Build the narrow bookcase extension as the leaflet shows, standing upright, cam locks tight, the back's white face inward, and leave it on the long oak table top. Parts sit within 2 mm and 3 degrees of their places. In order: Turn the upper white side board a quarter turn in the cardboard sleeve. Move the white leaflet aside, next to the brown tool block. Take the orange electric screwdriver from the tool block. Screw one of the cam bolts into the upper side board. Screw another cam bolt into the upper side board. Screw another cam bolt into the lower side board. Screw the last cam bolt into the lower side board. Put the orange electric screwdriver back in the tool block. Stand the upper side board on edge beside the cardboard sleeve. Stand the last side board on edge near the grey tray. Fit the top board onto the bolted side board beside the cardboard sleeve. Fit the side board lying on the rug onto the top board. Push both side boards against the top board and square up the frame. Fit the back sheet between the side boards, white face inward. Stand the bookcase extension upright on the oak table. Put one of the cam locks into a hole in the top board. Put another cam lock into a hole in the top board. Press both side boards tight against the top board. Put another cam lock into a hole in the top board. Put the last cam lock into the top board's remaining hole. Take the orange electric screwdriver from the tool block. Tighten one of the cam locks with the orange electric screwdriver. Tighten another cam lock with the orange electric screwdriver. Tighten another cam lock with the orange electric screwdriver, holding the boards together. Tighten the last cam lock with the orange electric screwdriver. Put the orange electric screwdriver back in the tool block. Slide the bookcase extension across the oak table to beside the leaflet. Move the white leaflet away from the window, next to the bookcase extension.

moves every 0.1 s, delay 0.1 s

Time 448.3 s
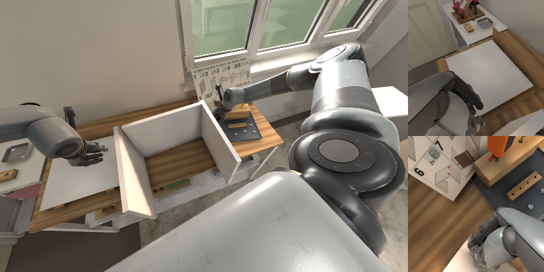C555 R509654382421559486550576541000t516546621i524554626m506553625r487551620e581551330 L406618313523586546590463525013t516468623i525438625m506439625r486439621e387518236 E471555

L522472472496494514500t500501500i500499499m500498500r500498500
Rr500501500 L524478476496494514500t500506500i501494499m500493500r499493500
L527486481496494515500t500502500i500498500m500498500r500498500
L527500493497495513500t500507500i501493500m500493500r499493500
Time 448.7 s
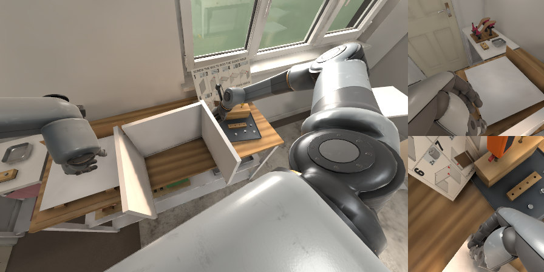C555 R509654382421559486550576541000t516545621i524554625m506552625r487552620e581551330 L415607302500590543593483534023t516473623i525433624m506433625r486433621e393508239 E471555

L525513504497496511500t500503500i500498500m500498500r500498500e530502549
Rr500501500 L520517507498497508500t500507500i501493500m500493500r499493500e527506541
L514513506499498505500t500510500i501490500m500490500r499490500
Ri500498500 L507507502r499491500
